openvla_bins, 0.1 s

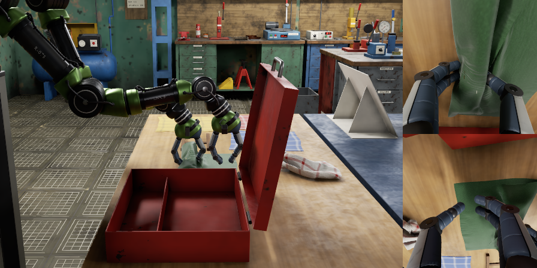R 76 76 1493, 0 96 27, -100 0 2, 18, tips 0 -18 145, 12 17 147, -12 17 147. L -44 95 1634, 1 96 26, 100 0 -2, 32, tips 0 24 146, 12 -25 147, -12 -25 147. Base. Camera 545, 0 -96 -27

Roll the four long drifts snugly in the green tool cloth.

128 128 128 128 128 128 37 128 128 128 128 128 128 128 128 128 128 128 128 128 128 128 57 128 128 128 128 128 128 128 128 128 128 128 128
